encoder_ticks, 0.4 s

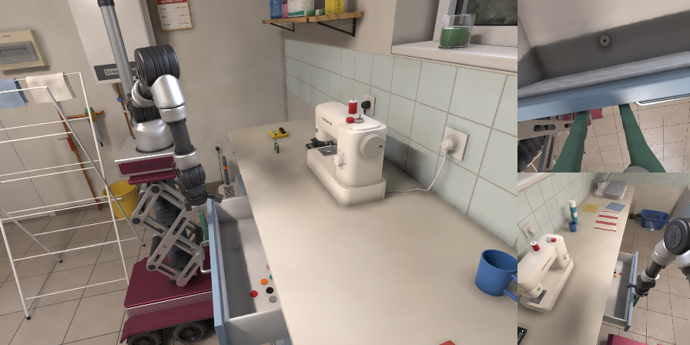R joints 70 58 3 120 -1 2 -68, 206 -379 64, 3 1 -100, 1 -100 -1, 32. Torso joints 279. Camera 295 -1251 751, 13 88 -46, 98 -19 -9
2843,2704,2085,3410,2039,2074,1275,32,279

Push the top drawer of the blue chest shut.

2937,2732,2220,3399,2015,2019,1264,32,279
